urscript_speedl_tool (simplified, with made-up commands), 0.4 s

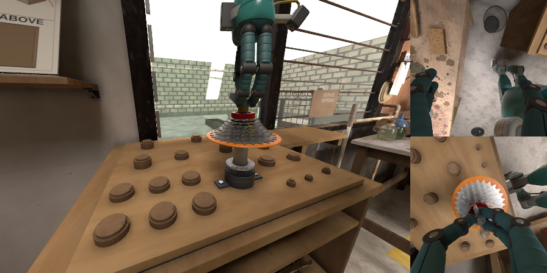R 69 2 257, -1 100 0, 4 0 -100, 7, tips 0 -13 145, 12 10 146, -12 12 146. L -419 -180 -101, 0 100 0, 87 0 50, 126, tips 0 75 145, 12 -74 147, -12 -74 147. Base. Head -30 16. Camera 181, 0 27 96, 100 0 0

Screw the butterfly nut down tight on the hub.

right: speedl(in_tool([0.003, 0.000, 0.000, 0.00, 0.00, 1.15]), a=5)
right: rq_move(255)
right: set_thumb([0.000, 0.005, -0.002])
right: set_index([0.000, -0.004, -0.002])
right: set_middle([0.000, -0.005, -0.002])
left: speedl(in_tool([0.000, 0.000, 0.000, 0.00, 0.00, 0.00]), a=5)
left: rq_move(0)
left: set_thumb([0.000, 0.000, 0.000])
left: set_index([0.000, 0.000, 0.000])
left: set_middle([0.000, 0.000, 0.000])
set_base([0.000, 0.000, 0.000])
set_head([0.00, 0.00])
